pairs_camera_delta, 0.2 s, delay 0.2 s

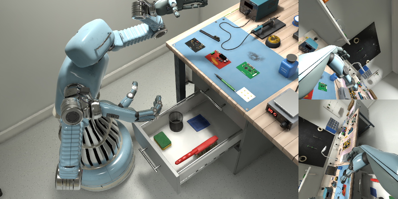R -10 -20 1037, 50 -74 45, 84 54 -6, 73, tips 16 41 128, 25 130 127, 6 130 127, -11 131 122, -27 133 106. L 168 -377 1277, 45 60 -66, -84 53 -10, 108, tips 16 -23 126, 25 -155 127, 7 -155 127, -11 -156 122, -28 -156 103. Camera 1575, -10 -61 -78

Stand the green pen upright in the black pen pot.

R: position x=+35 y=-46 z=+2 rotation rx=+24.0 ry=-19.2 rz=-1.7 grip=-11 thumb thumb_x=+0 thumb_y=+6 thumb_z=+0 index index_x=+0 index_y=-7 index_z=+0 middle middle_x=+0 middle_y=-6 middle_z=+0 ring ring_x=+0 ring_y=-4 ring_z=+0 little little_x=+0 little_y=-4 little_z=+0 | L: position x=+0 y=+0 z=+0 rotation rx=+0.0 ry=+0.1 rz=+0.1
